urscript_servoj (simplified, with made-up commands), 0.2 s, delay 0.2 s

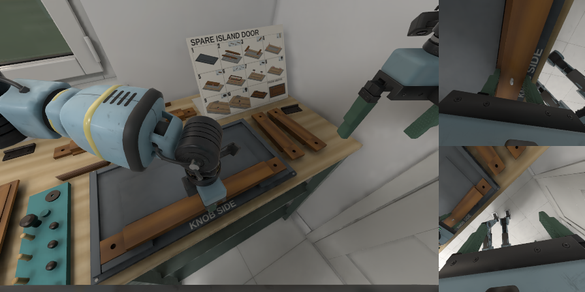R joints 155 58 -99 116 116 -101 59, 415 -277 250, 0 0 -100, 0 -100 0, 110. L joints 128 19 -104 117 -89 77 35, 389 32 35, 0 1 -100, -88 -47 -1, 48. Torso joints 366. Base. Head 0 49. Camera 207 0 444, 66 0 -75, 0 -100 0
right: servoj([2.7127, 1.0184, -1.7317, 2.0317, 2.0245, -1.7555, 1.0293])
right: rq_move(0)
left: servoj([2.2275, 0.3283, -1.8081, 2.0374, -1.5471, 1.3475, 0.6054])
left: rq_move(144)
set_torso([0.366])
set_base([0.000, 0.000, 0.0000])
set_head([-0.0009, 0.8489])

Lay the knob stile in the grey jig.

left: servoj([2.2234, 0.3248, -1.8092, 2.0320, -1.5468, 1.3467, 0.5958])
left: rq_move(168)
set_base([0.000, 0.000, 0.0003])
